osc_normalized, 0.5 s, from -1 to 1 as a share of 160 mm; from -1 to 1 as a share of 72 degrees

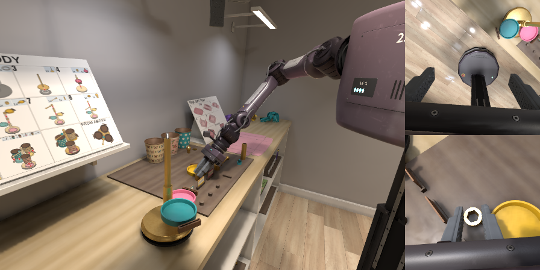R 466 -379 41, 63 22 -74, 32 -95 0, 26. L 499 117 521, 0 0 -100, 0 -100 0, 110. Base. Camera 557 398 443, -12 -95 -29, -99 12 4

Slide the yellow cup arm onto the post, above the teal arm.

[0.016, 0.026, 0.262, 0.002, 0.002, 0.027, 1.00, 0.000, 0.000, 0.000, 0.000, 0.000, 0.000, -1.00, 0.000, 0.000, 0.000]
